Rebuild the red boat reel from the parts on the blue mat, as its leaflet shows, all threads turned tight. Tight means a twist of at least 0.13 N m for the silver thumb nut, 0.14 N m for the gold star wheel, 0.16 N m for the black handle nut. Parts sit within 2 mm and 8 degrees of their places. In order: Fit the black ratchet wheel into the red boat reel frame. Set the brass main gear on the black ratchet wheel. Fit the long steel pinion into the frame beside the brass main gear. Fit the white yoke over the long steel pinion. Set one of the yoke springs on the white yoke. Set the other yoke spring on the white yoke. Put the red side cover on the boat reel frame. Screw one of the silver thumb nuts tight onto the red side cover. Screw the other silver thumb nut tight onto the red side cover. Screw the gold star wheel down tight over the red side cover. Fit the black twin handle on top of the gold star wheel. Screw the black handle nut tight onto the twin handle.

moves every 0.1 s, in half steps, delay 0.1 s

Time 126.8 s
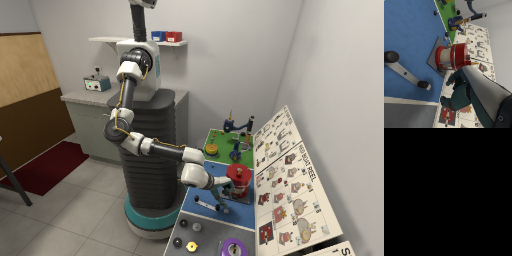C530 R542662372553579468551501586018t515523624i516570626m506544574r490540566l479539559e437596396

R499520504500488500500
hold
hold
hold
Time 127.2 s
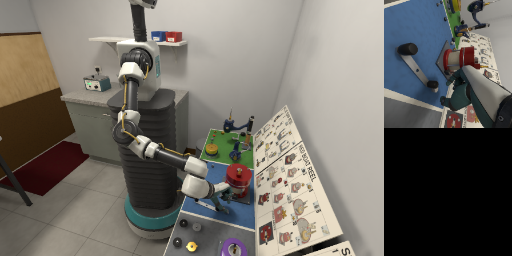C530 R542668373556579474542500591018t515523624i516570626m506544574r490540566l479539559e442599398

R500508502
R502520502
R503528504500498500500
R501528504
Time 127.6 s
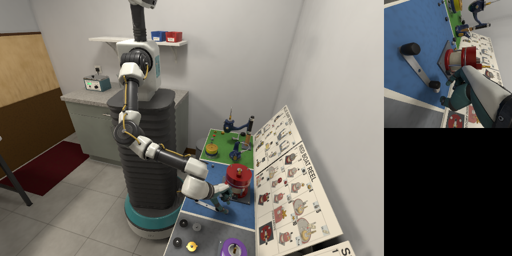C530 R542670373556579474542500591018t515523624i516570626m506544574r490540566l479539559e443600400

R498524502
R498520502
hold
hold
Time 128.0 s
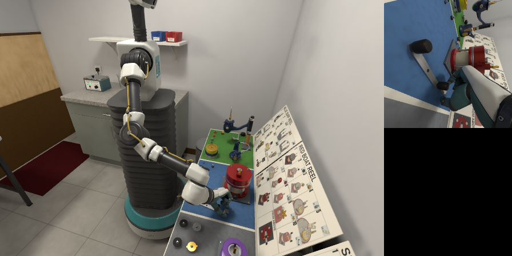C530 R542676373556579475541500591018t515523624i516570626m506544574r490540566l479539559e447602402

R498496502
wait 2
Rt499505500i499495500
hold
Rt500505500i500495500
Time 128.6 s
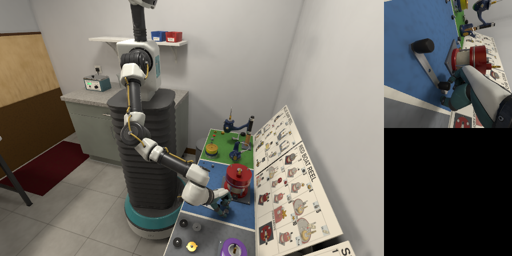C530 R542676373556579475541500591015t515526624i515568626m506544574r490540566l479539559e448603402

Rt500504500i500494500
Rt500504500i500494500
Rt500504500i501494500
Rt501502499i501496499
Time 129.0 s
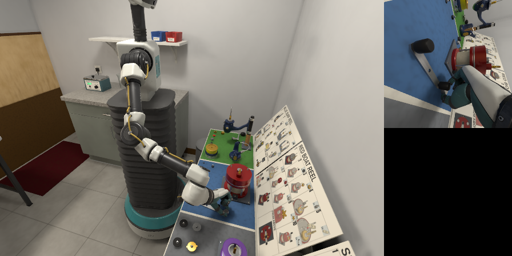C530 R542676373556579475541500591009t515529625i515563626m506544574r490540566l479539559e448603402

Rt501508498i502491497m500500498r500500498l500500499
Rt501513496i502487495m500500497r500500497l501500497
Rt501515495i502487495
R500490502t501516495i501486495m500500497r500500497l501501497
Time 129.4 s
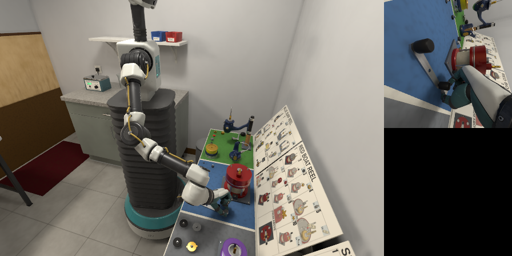C530 R542676373556579475541500591007t515530624i516560625m506544572r490540564l479539558e448603402

R500476502i502486496m500500497r500500497l501501497
R500456502t501514496m500500497
R500438502500502500500m500500497r500500497l500500498
R503420508
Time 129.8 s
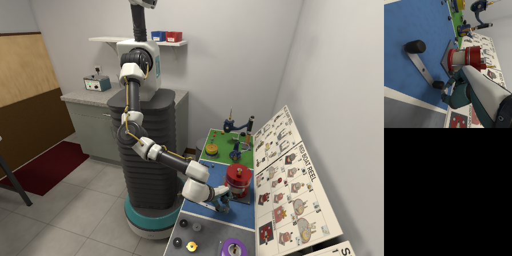C530 R542671372556579475541500591007t515531624i516561626m506544569r490540561l479540554e445601401

R506404513500502500500i502485495m500500497r500501497l500500498
R513392520500504500500
R521388529500504500500m500500497l500501498
R529392542500504500500t502515496m500500497r499501498
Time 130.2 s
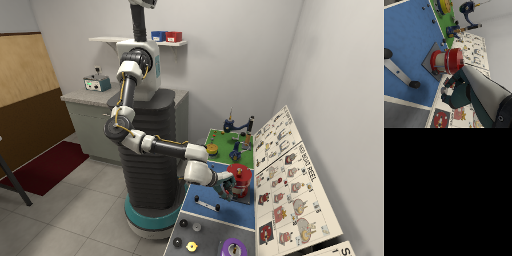C530 R544651375555579473544500590007t515531624i516561626m506544566r491541558l479540552e438592393

R537400553
R547414565500504500500
R557430578500504500500m500501499r500502499l500501499
R562456585500504500500
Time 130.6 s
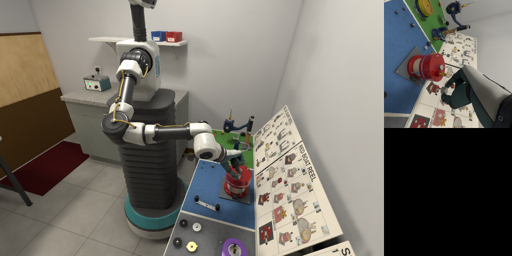C530 R552633386554579472546501589007t515531624i516561626m506544563r490541556l478541551e438586390

R564480587500504500500
R559506578
R547528565500502500500
R534542549500502500500
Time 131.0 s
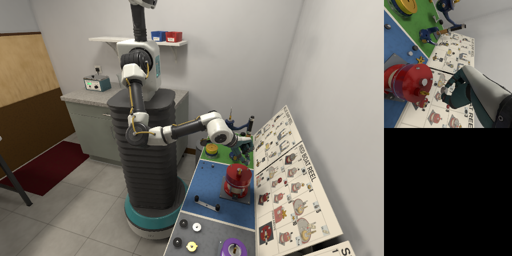C530 R565631402554579471548500588007t515531624i516561626m506545563r490543556l478542550e452604405

R521546533
R511544518500502498500
R504536510
R499524504
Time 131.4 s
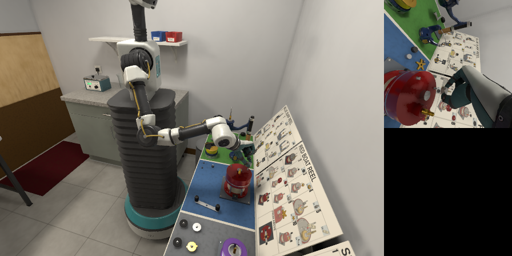C530 R569640408553579470549500587007t515531624i516561626m506545563r490543556l478542550e458612417

R498508502
hold
hold
R499496504
R499498504
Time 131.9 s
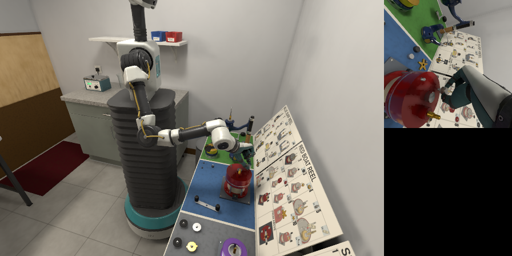C530 R569643408554579470549500587007t515531624i516561626m506545563r490543556l478542550e457613419

R499502504
R498508502
R498510502
R498510502
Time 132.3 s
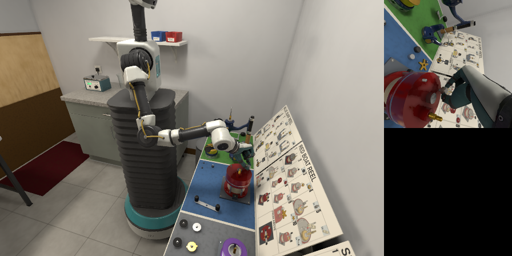C530 R569644408554579470549500587007t515531624i516561626m506545563r490543556l478542550e457614419

hold
hold
hold
R500496502506508511500
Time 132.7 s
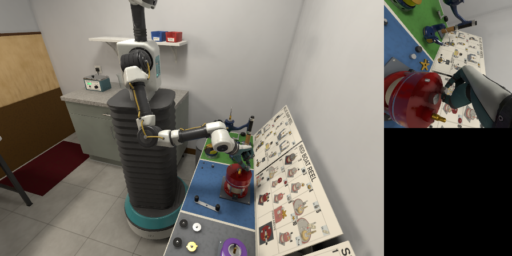C530 R569645408554579470549500587007t515530624i516561626m506545563r490543556l478542550e457614420

R502496500512514522500
R502494500516518526500
R502494500516518526500
R502496500518518525500
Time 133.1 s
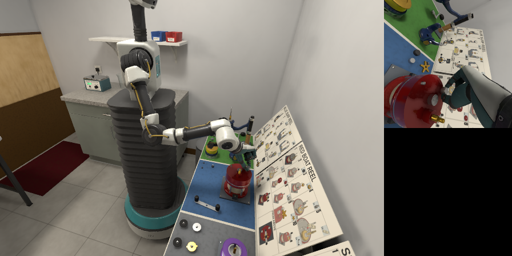C530 R569645408540588473557500582007t515531624i515561626m506545563r490543556l478542550e462613421

R502496500518518525500
R502496500520518525500
R502496498520518523500
R502496498520516523500
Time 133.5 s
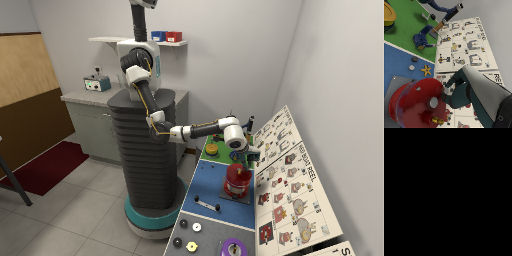C530 R570645408520596482567500574007t514531624i515561626m506545563r490543556l478542550e471610422

R502496498520516523500
R502496498522518521500
R502496498521524519500
R500498498514550512500
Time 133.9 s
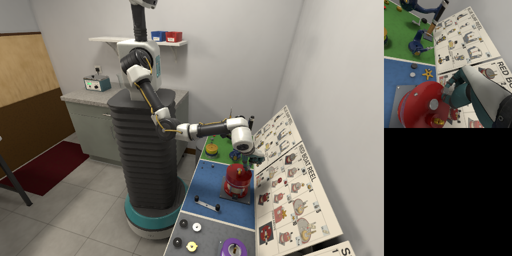C530 R570645408504600496575500566007t514531624i515561626m506545563r490543556l478542550e478605422

R498498500507582505500
R496498503500600500500
R496498503498606498500
R497498505498608498500
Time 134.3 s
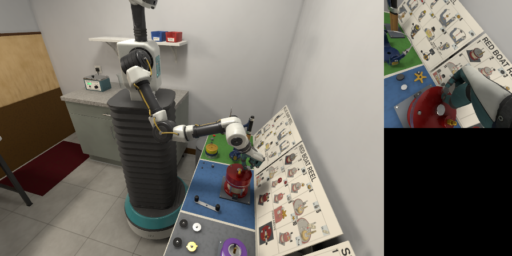C530 R570645408499600501599501515007t515531624i515561626m506545563r490543556l478542550e473610425

R497498505498612498500
R499498504498612500500
R499496504498614500500t503513496
R499496504498612500500
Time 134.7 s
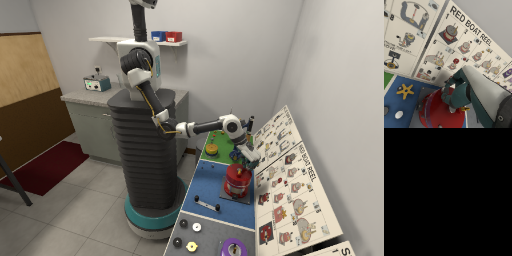C530 R570645408499600501581501441007t514531624i516561626m506545563r490543556l478542550e474617441

R499498504498612500500
R499498504498614500500
R499496504498612500500
R499496504498600502500
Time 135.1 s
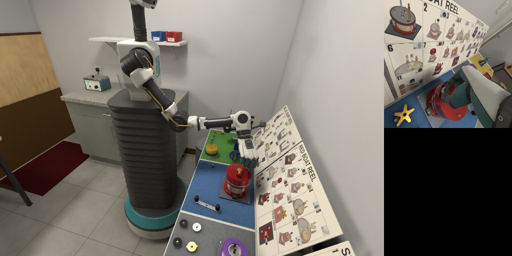C530 R570646408500600501515501401007t515531624i516561626m506545563r490543556l478542550e487611452

R501496504498588502500
R501496504498578500500
R499496504498554500500
R499496504500526500500
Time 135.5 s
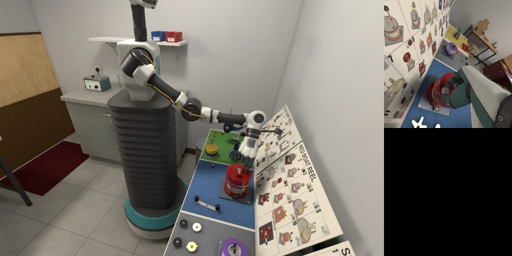C530 R570645408499600499456499410007t515531624i515561626m506545563r490543556l478542550e502596454

hold
hold
Rt503513496i502485495
R501496504500494498500t502506499i501493498
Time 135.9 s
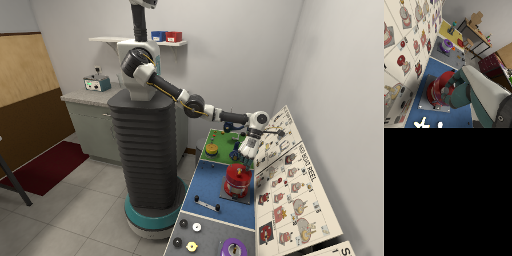C530 R569645408499600500451499413007t515531624i515561626m506545563r490543556l478542550e505591454

R501496504500484498500t499500500i500501500
R501496504500458500500t500497500i500502500
R498498502500434500500t500495500i500503500
R496498501500416500500t500495500i500503500
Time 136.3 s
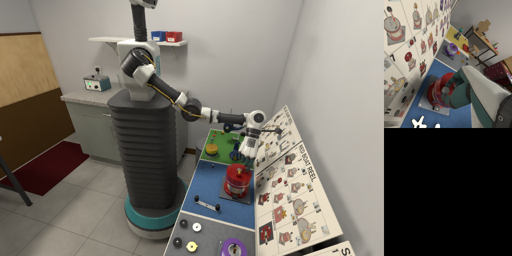C530 R570645408499600500468500405010t515530624i515565626m506545563r490543556l478542550e502596454

R496496501500402500500t500498500i500502499
R498496500500394500500i500502499m500500502r500499501l500499501
R498496500500388500500m500501504r500499502l501497503
R498496500500388500500i499500500m500498507r500498506l500499504
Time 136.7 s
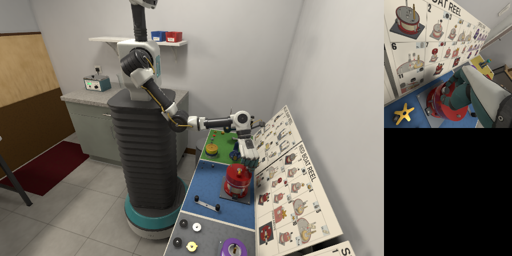C530 R570646408499600500536500407015t515527624i515567625m506545564r490542556l478541551e486611452

R498496502502388500500i500499500r500499504l500499503
R498496502502388500500m500500503r500497504l500500506
R498496502502388498500m500500502r500498504
R498496502502390498500m500500502
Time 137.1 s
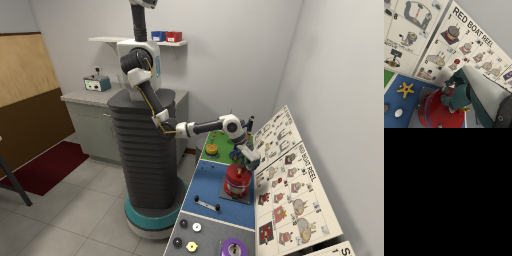C530 R570646408499600499592501460014t515527624i515567625m507544570r490540562l478539557e474617441

R498496502502392500500m500500502
R500494500502392500500m500500502r500501501l501500501
R500494500502396500500m500500502r500501501
R500494500502400500500m500500502r500501501
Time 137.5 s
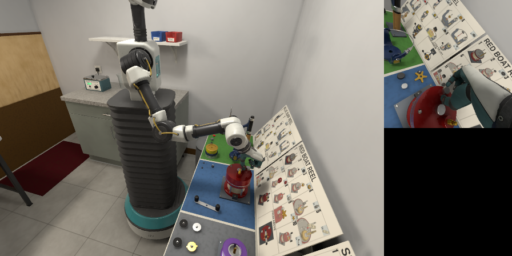C530 R570646408500600499594501535014t515527624i515567625m507544572r490539564l479539559e473611425

R500494502502410502500m500500502r500501501
R498494502502420502500
R499496504500430500500
R497494505500452500500
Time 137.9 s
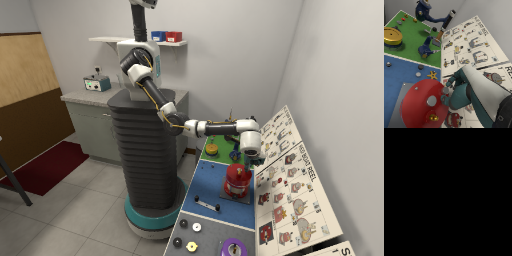C530 R570646408499600500557500582014t515527624i515567625m507543574r490540566l479539560e487598422

R496494503500480500500
hold
hold
hold
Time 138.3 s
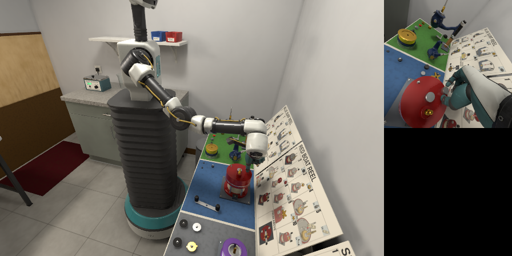C530 R570645408500600500544500590014t515527624i515567625m507543574r490540566l479539560e494592423

Rt500504500i500495500
hold
R496498503500506500500t500504500i500495500
R496498503500516500500t500504500i501495500
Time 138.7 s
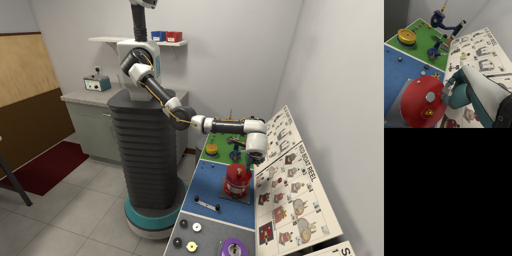C530 R570646408499600500544500590009t515530624i515564626m507543574r490540566l479539560e494592423

R496496501500540498500t500503499i500496499
R496496503500564498500t501509497i502490496m500500498r500500498l500500498
R496496503500580500500t502516495i502484494m500500497r500500497
R496496503500592500500t503516495i503483494l501500497
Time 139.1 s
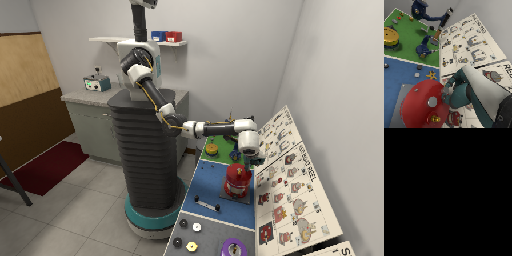C530 R570646408500600500571500571007t514531624i516562625m507544573r490540565l479540559e485600422

R496496503500600500500m500500497r500500497
R497496505498604498500m500500497r500500497l501500498
R499496504498606500500m500500497l500500498
R499496504498608500500m500500497r500500497l500500498
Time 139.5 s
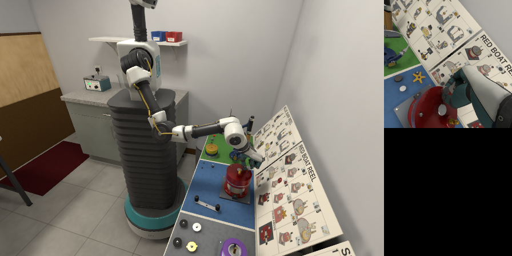C530 R570646408500600500600500509006t513532624i516562625m507544569r491540561l479540556e472612426

R499496504500610500500
R499494504498608500500t505514495m500500497r500501497l500500498
R499496504498608500500
R499496504498608500500m500500497l500501498
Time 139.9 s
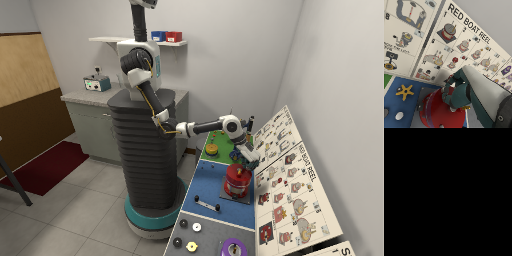C530 R569646408500600501579501438006t514532624i516562625m507544566r491541558l479540554e474617441

R499494506498610500500r499501499
R501494506498608502500
R501494504498606502500m500501498r499501499l500501499
R501494504498600502500
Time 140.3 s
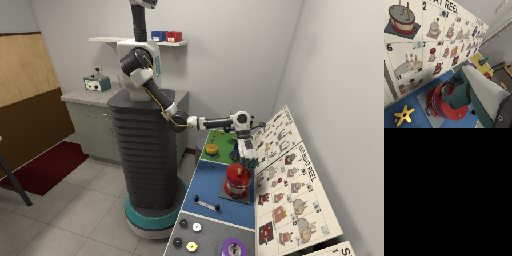C530 R569646408500600501514501401006t515532623i516562625m507544564r490542557l479541552e486611452

R501494504498592502500
R501492504498562502500
R501492504500528500500
hold
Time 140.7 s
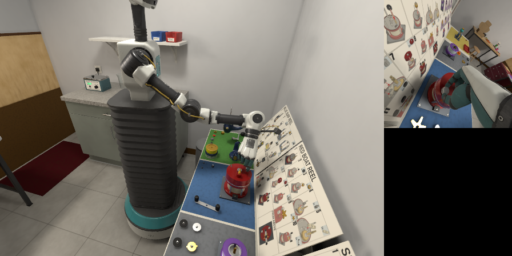C530 R569646408500600499462499408007t514531623i516562625m507545562r490542556l478541552e501597454

hold
R500494502500494502500t504513497i501487496r500501499
R500494502500482502500t502506499i501494499
R501494504500454500500t500499500i500501500r500499500
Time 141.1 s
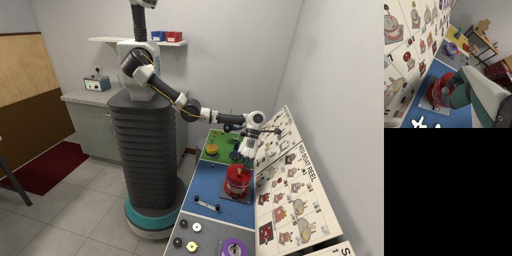C530 R569646408500600500463500407007t514531624i515562625m507545562r490542556l478541551e501597454

R500494502500426500500t500497500i501502500r500499500
R498496502500406500500
R496496503500396500500
R496496503500394500500
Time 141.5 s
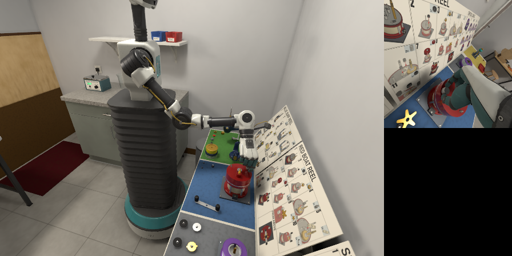C530 R570646408500600500515500401011t514529624i516564625m507545562r490542556l478541551e491608454

R498494500500392500500
R498496502500392500500
R498496502500392500500
R498496502500392500500
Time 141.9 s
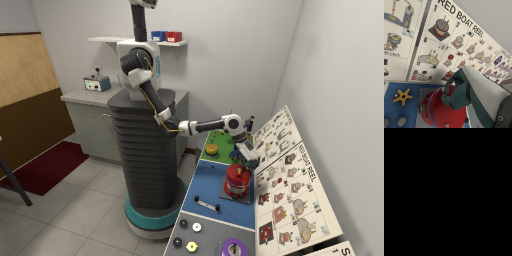C530 R570646408499600500579500439011t514528624i516565626m507545562r490542556l478541551e477616445

R498496502502392500500
R498496502502394500500
R500494500502392500500
R500496500502394500500
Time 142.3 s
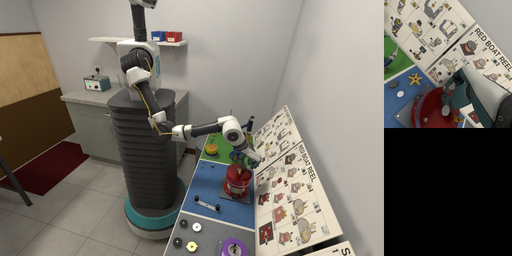C530 R570646408500600499600501510011t514528624i516565626m507545562r490542556l478541551e471614430

R498496500502396500500
R498494502502404500500
R498494502502414502500
R498496502500424502500
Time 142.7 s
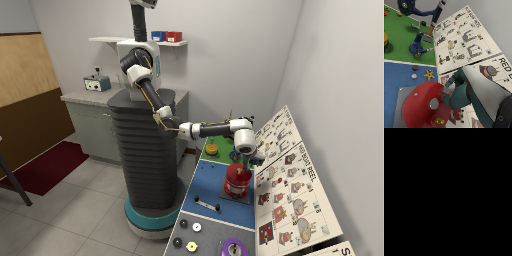C530 R570646408500600499570500571011t514528624i516565626m507545562r490541556l478541551e481603422

R499494504500446500500t500501500
R496492503500472500500i499501500m500500501r500500501l500500501
R494496503t500499500m500499505r500498502l501498502
Rt500499500r500499502
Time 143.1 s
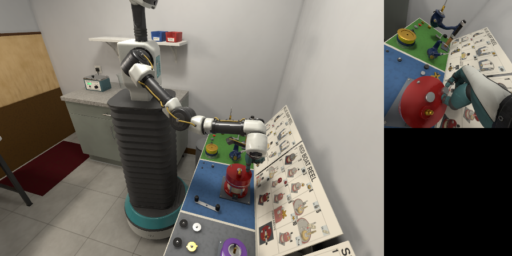C530 R570646408500600500544500590011t514529624i516565625m507545563r490541556l478541552e493592423

Ri500501500m500500503r500501504l501498503
Rt501503501i500495500m499500508r500500508l500499507
hold
R498496502500502498500t500504501i500495500
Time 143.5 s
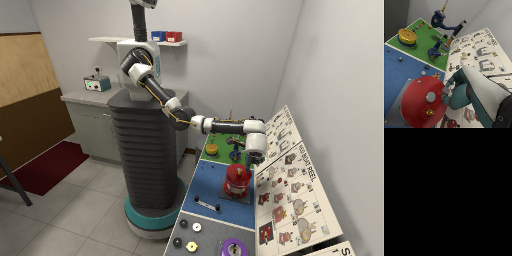C530 R570646408500600500544500590010t515529624i515564626m506543570r490540563l479539557e493592423

R498496502500508498500t500501499i500498499
R496496501500518500500t501508498i501492498m500500499l501501499
R496496501500542500500t501514495i502486495m500500497r500500497l501500497
R498496500500566500500t502518494i503482494
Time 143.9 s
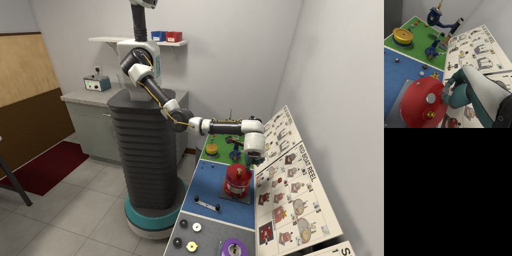C530 R570646408500600500552500585008t515530624i515562626m506544573r490540566l479539559e491594423

R496496503500580500500m500500497r500500497l501500497
R496496503500590500500m500500497r500500497l501500497
R496496503500600498500m500500497
R499496504500606498500t503516495m500500497r500500497l500500498
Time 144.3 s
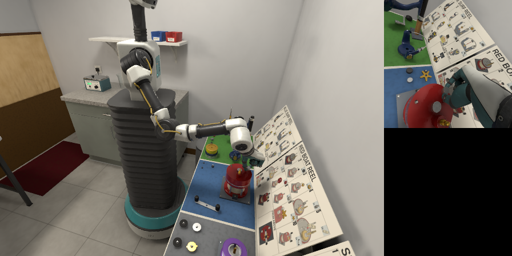C530 R570646408499600500590500543006t514532624i516562626m506544570r490540561l479539555e477606422

R499496504500608500500m500500497r500500497l500500498
R498496502500608500500
R498496502498608500500m500500497r500501498l500501498
R499496504498610502500
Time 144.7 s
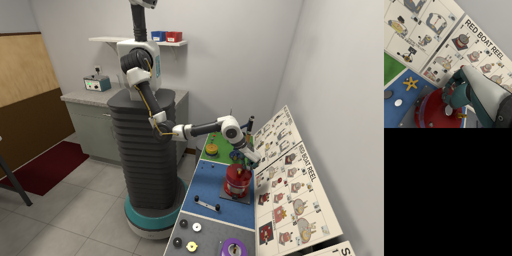C530 R570646408501600501595500470006t514532624i516562626m506544566r490540559l479539553e471616434

R499496504498610502500m500500497
R499496504498610502500t504516495m500501498r499501499l500501499
R499496504498608502500
R499496504498608502500
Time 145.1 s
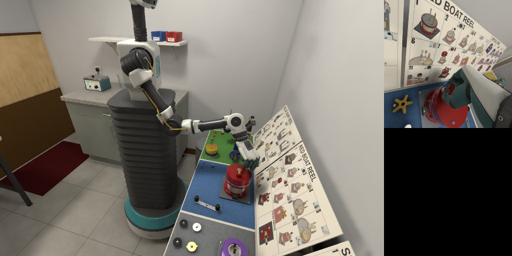C530 R570646408501600501548500412006t514532624i516562626m506545563r490541557l479541552e480615449

R499494504498606502500r500501499l500501499
R499494504500600502500
R499494504500590502500
R499494504500560502500
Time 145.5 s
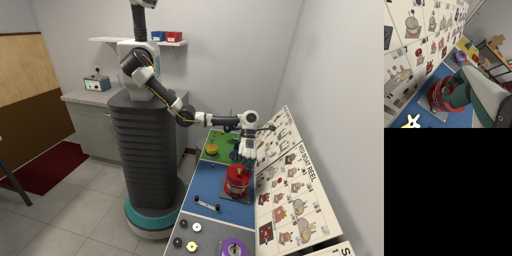C530 R570646408501600500479500402007t514532624i516562626m506545563r490542556l478542551e495604454

hold
hold
hold
R498494502500494500500t503513496i502486495r500501500
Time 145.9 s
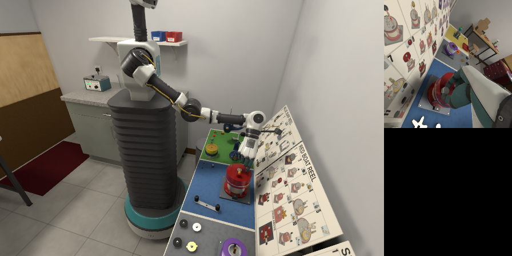C530 R570646408500600500461500408007t514532624i516562626m506545563r490542556l478542551e502596454

R498494502500484500500t501505499i501495499
R499496504500454500500t500499500i500501500r500499500
R499496504500426500500t500497500i500503500r500499500
R498496502500406500500t500496500i500503500
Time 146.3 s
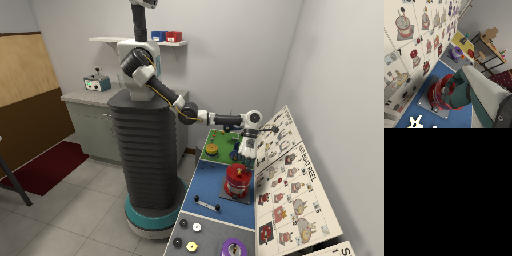C530 R570646408500600500482500402009t515531624i516564626m506545563r490542556l478542551e498601454

R498496500500398500500
R496496501500394500500i500501500
R496496501498392500500m500499505r500500503l500499504
R498496502500392498500m500500506r500499503l500499503
